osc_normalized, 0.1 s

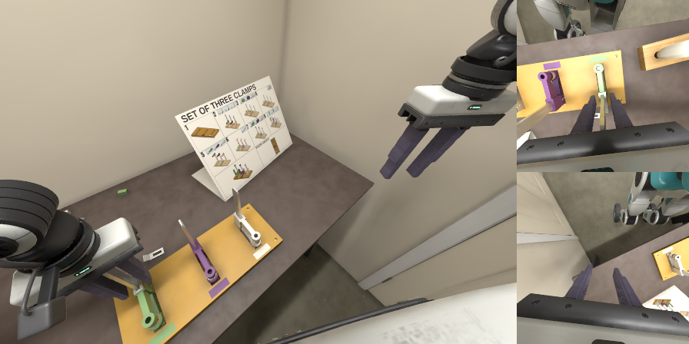R 339 -370 1068, 0 0 -100, 15 99 0, 50. L 292 209 916, -1 0 -100, -45 89 0, 33. Base. Camera 149 -18 1336, 68 -15 -72, -22 -97 0

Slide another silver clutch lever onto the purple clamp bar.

[0.000, 0.000, 0.000, 0.000, 0.000, 0.000, 0.22, 0.003, -0.001, 0.099, -0.001, -0.001, 0.007, 0.01, 0.000, 0.000, 0.000]
